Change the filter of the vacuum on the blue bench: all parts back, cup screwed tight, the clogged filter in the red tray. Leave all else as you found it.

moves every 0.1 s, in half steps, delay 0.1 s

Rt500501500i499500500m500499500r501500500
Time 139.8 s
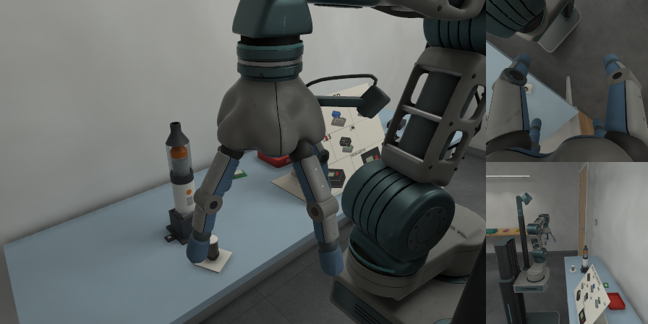C527 R507556328500600500420500440160t500407658i593500658m500593658r407500658e571507356

R497498510500504500500t500512500i488500500m500488500r512500500
R492494524500510500500
R482492546500530500500t500511499i489500499m500489499r511500499
R473494569500554500500t500510499i490500499m500490499r510500499
R469496581500570500500t500511500i489500500m500489500r511500500
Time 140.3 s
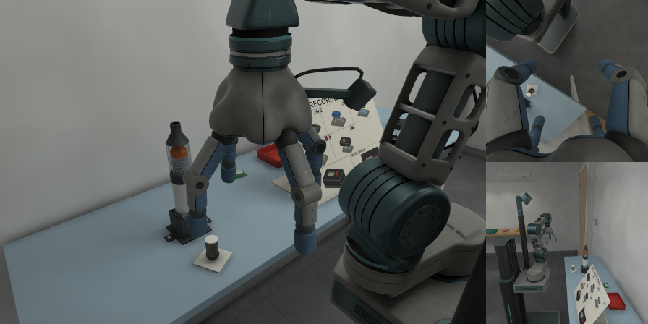C527 R504555335500600500411500454141t500420657i581500658m500581658r420500658e571507356

R469496581500580500500t500513500i488500500m500488500r512500500
R471494578500584500500t500513500i488500500m500488500r512500500
R472496576502584501500t500512500i488500500m500488500r512500500
R471496578502584501500t500512500i488500500m500488500r512500500
R471496578502584501500t500512500i488500500m500488500r512500500
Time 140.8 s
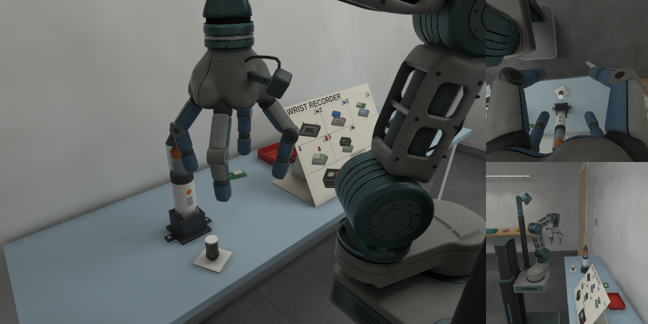C527 R496554356500600500404500528105t500439657i564500658m500564658r436500658e567506355

R469496581500584500500t500512500i488500500m500488500r512500500
R468496583500584500500t500512500i488500500m500488500r512500500
R467498587501584498500t500505500i488500500m500488500r512500500
R466498591503584500500t500505500i495500500m500495500r505500500
R465496593502584501500i495500500m500495500r505500500
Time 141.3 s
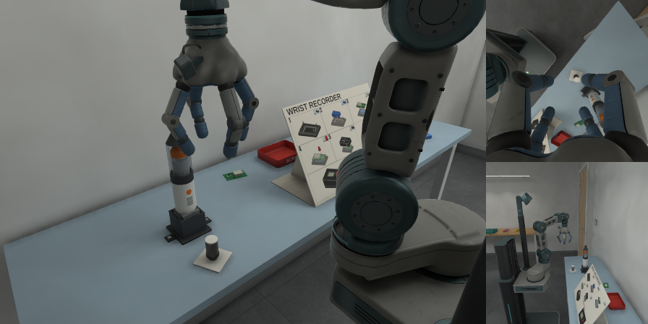C527 R486553381501600500459501591072t500455657i546500658m500546658r454500658e552504359

R465496593502584501500t500506499i492500498m500492498r508500498
R465496590502584501500t500515496i477500493m500477493r523500493
R467496587502584501500t500506499i490500498m500490498r510500498
R470494579502584501500t500496501i505500501m500505501r495500501
R472494576502584501500i512500504m500512504
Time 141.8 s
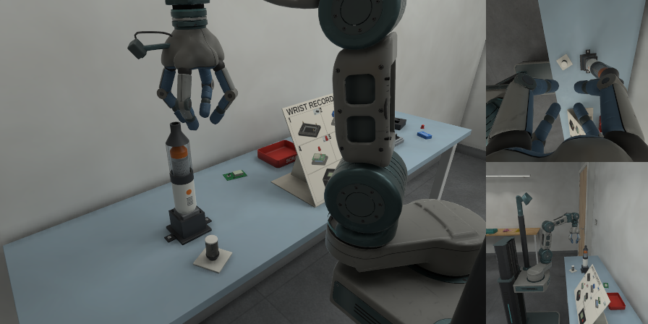C527 R477551405501600500536500593050t500464656i533500655m500533655r467500655e537505370

R475496568502584501500
R477498562502586501500i504500501m500504501r496500501
R477496560502584501500
R474496563500582500500t500499500
R477498560499564502500
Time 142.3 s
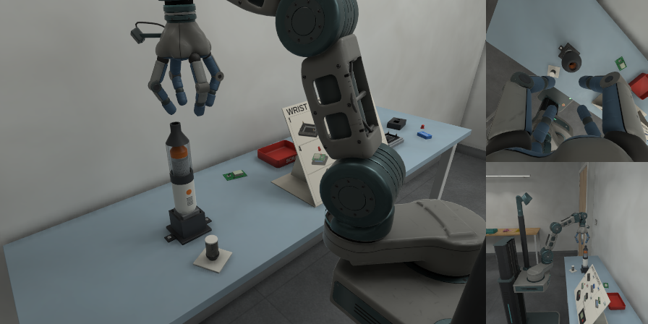C527 R470550422501600500592499540065t500458657i542500657m500542657r458500657e525510384

R482500549500538503500
R490498527502518501500
R495498511
hold
hold
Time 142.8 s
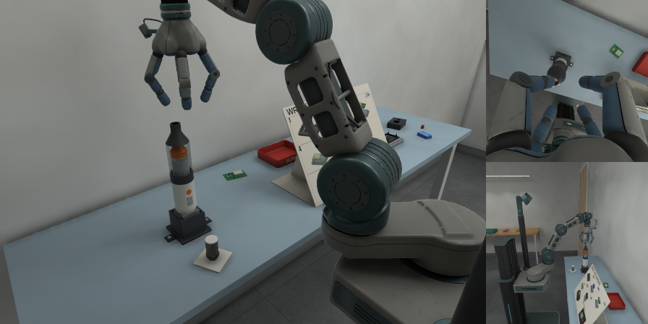C527 R467550429500600500598500522066t500457657i542500657m500542657r458500657e521513390

R500502497
R490516490
R479530485
R472546480e488508479
R472558480
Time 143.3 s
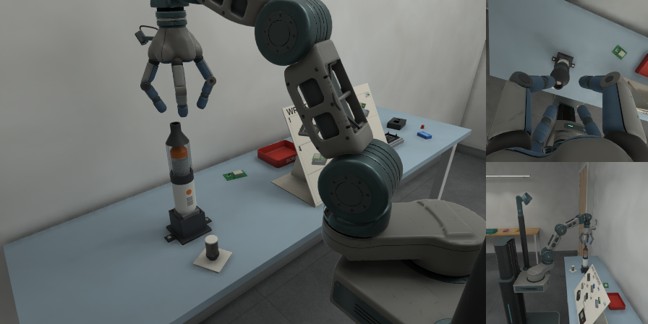C527 R464555427500600500597500522066t500457657i542500657m500542657r458500657e520513389

R483566486
R494570495
R498580499
R500588497
R501574498
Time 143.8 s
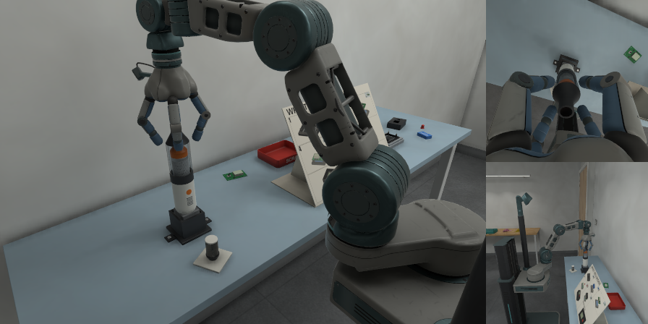C527 R461577424500600500597500522066t500457657i542500657m500542657r458500657e520514383

R502550501
R502524501
R500508500
R500500500
hold
Rt500504500i495500500m500495500r504500500
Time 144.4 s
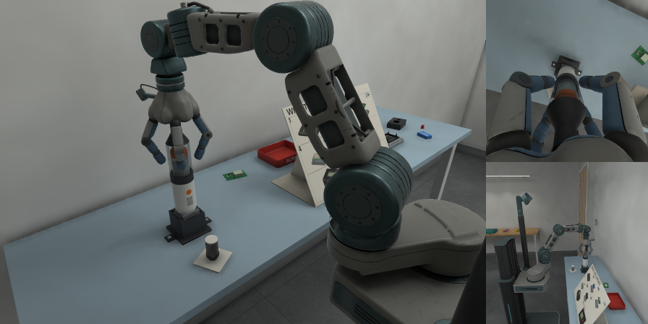C527 R461584424500600500597500523066t500457657i542500657m500542657r458500657e520515382

hold
Rt500504500i495500500m500495500r504500500
Rt500504500i495500500m500495500r504500500
Rt500504500i495500500m500495500r504500500
Rt500504500i495500500m500495500r504500500
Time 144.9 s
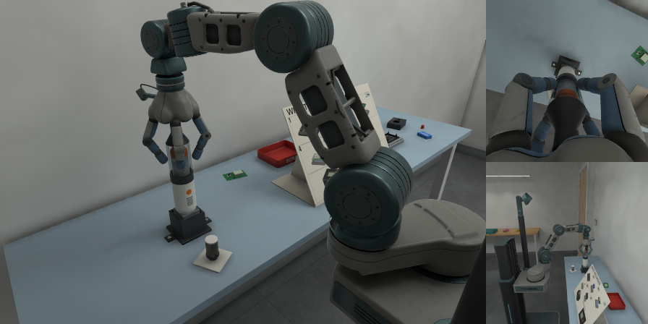C527 R461584424500600500597500523054t500463657i536500657m500536657r463500657e520515382

Rt500499500i499500500m500495500r504500500
Rt500504499i493500498m500493498r506500499
Rt500514495i478500491m500479491r520500492
Rt500524490i465500483m500467483r532500484
R500500500500498500500t500525488i463500480m500464480r536500481
R500498500500486500500t500524489m500465481r535500482
R500498500500470500500
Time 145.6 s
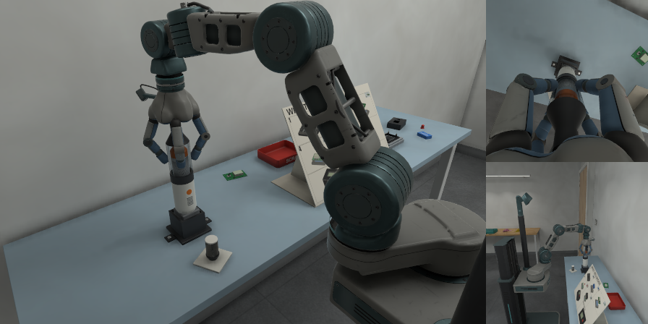C527 R461584424500600500597500526048t500465656i533500657m500532657r466500657e520515382

R500498500500448500500e498502499
R500498500500428500500
R500498500500408500500
R500498500500396500500
R501498498500390500500
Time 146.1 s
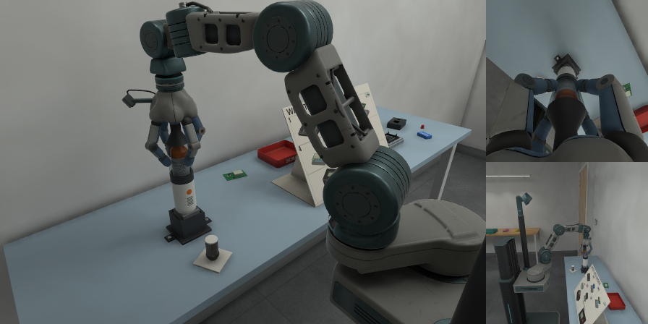C527 R461584425500600500565499576048t500465656i533500657m500532657r466500657e520514383

R501498498498390499500
R500498500498390499500e501498506
R500498500497390500500
R501498498500390500500
R503498500500390500500
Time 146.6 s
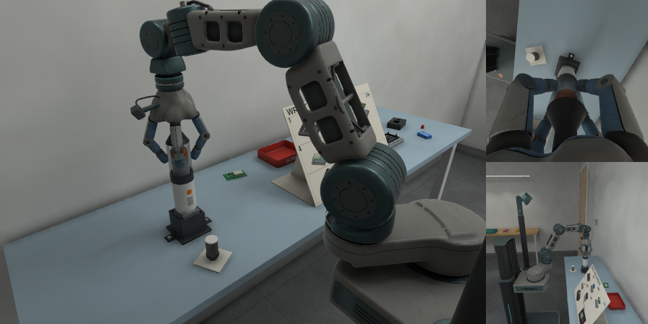C527 R461584424500600500459499591048t500465656i533500657m500532657r466500657e521513384

R501498498498390499500
R500498500498390499500
R502498501500392500500e501500506
R502498501500392500500
R501498498500390497500
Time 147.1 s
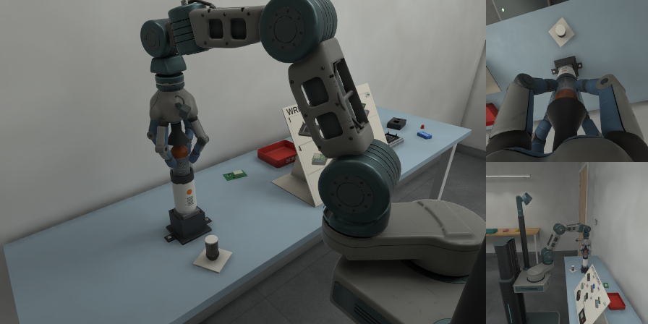C527 R461584424499600500401499514048t500465656i533500657m500532657r466500657e522512386

R500498500500390497500
R502498501500392500500
R502498501500392500500
R502498501500390500500e501496506
R500498500500390500500
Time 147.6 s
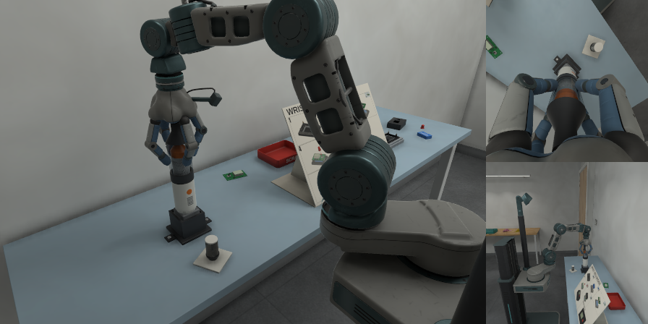C527 R461583424500600500429500430048t500465656i533500657m500532657r466500657e523511389

R500498500500390500500
R500498503501392498500
R499498502502392501500
R500498500502394501500
R500498500500406500500
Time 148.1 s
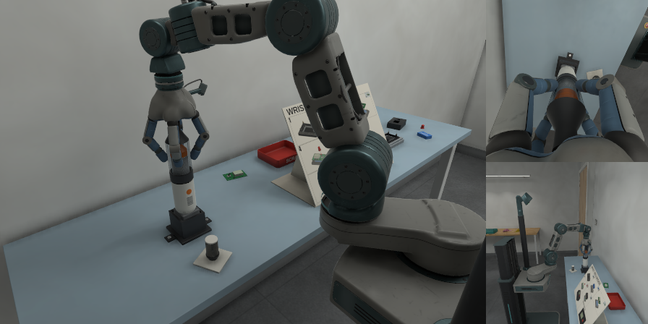C527 R461583424500600500531500405048t500465656i533500657m500532657r466500657e525510392

R500498500500424500500
R499498502502446501500
R500498500502464501500t500522491i464499481r535499482
R500498500500482500500
hold
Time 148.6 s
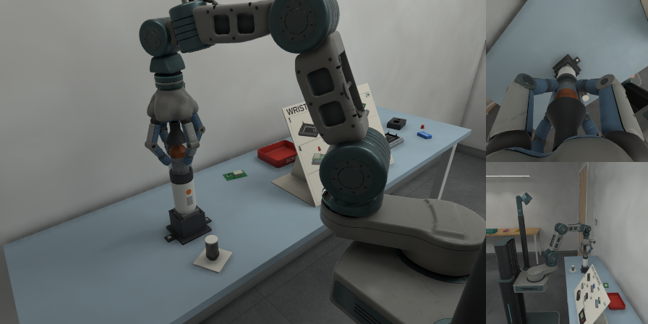C527 R461583424500600500570500429047t500466656i533500657m500532657r466500657e525510394

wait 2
Rt500512496i481500492m500481492r519500492
R500498500500502500500t500501500i499500500m500501500r499500500
R500498500500506500500t500498500i502500500m500502500r498500500
R500500500502512501500t500496500i504500500m500504500r496500500
R500500500502528501500t500494500i507500500m500508500r494500500e497502488
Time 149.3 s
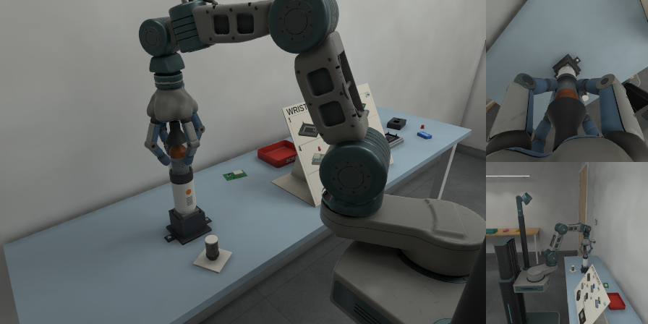C527 R460583424500600500568500427052t500464657i535500657m500535657r464500657e525510394

R500500500500548500500t500493501i508500500m500509500r494500500
R500500500500574500500t500497501i505500500m500506500
R502500501500596500500m500502500
R501500498500606500500
R500500497500608500500t500499500
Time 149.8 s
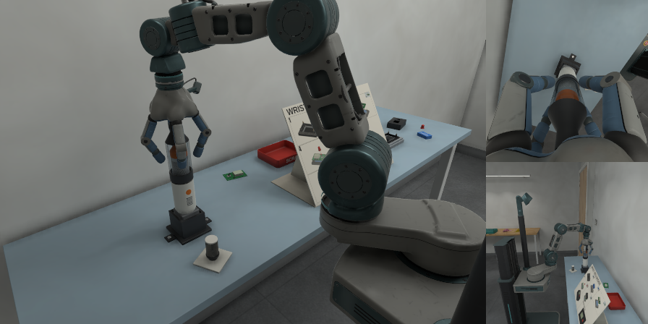C527 R461583425500600500521500402066t500458657i542500657m500543657r458500657e525510392

R500500500500608500500t500499500
R500498503500608500500
R500498500500608500500e491504486
R500500500500608500500
R501500498500608500500
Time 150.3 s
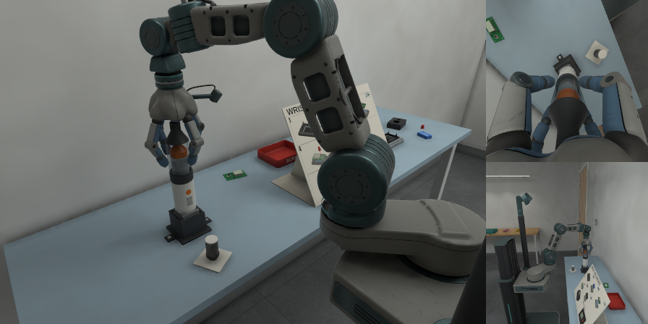C527 R460583425500600500429500430067t500457657i542500657m500543657r458500657e523511389

R500500500500608500500
R500500500500608500500
R500500500500608500500
R500500500500608500500
R500500500500608500500
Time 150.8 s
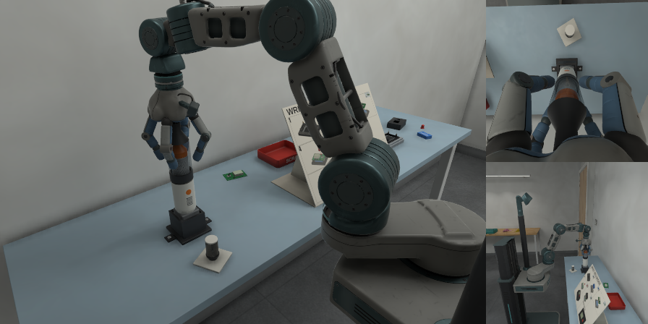C527 R461583424500600500403500523067t500457657i542500657m500543657r458500657e522512386

R500500500500608500500
R500500500500606500500e494508488
R502500501500592500500
R500500500500576500500
R500500503500554500500
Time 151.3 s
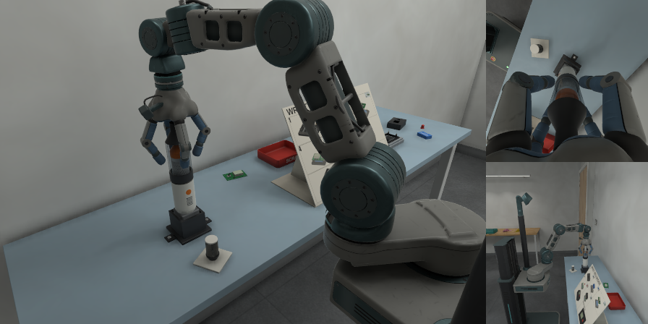C527 R461583424501600500469500595067t500457657i542500657m500543657r458500657e520513384

R500500500500534500500
R500498500502516501500
hold
R502500501500500500500
hold
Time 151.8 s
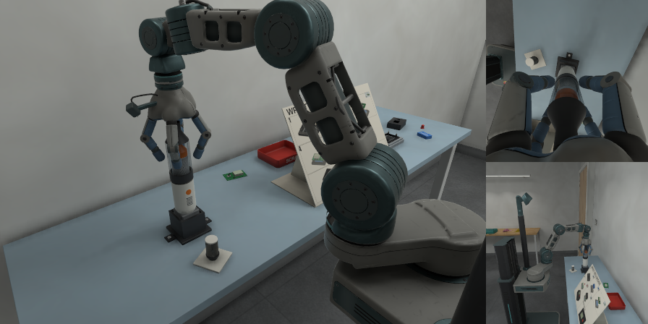C527 R460583424500600500491500600067t500457657i542500657m500543657r458500657e520513384

R500500500t500505500i495500500m500495500r504500500
hold
Rt500505500m500495500r504500500
Rt500505500i495500500m500495500r504500500
Rt500505500i495500500m500495500r504500500
Rt500502500m500495500r504500500
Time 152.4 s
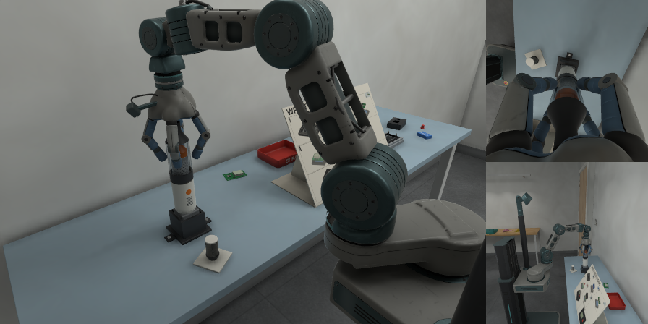C527 R461583424500600500491500600055t500463657i537500657m500537657r462500657e520513384

Rt500499500i501500500m500499500r504500501
Rt500505498i493500498m500493498r505500499
Rt500516495i478500492m500479492r519500493
Rt500524489i465500483m500467483r532500484
R500500500500498500500t500526488i463500480m500463480r535500481
R500500500500488500500m500464481
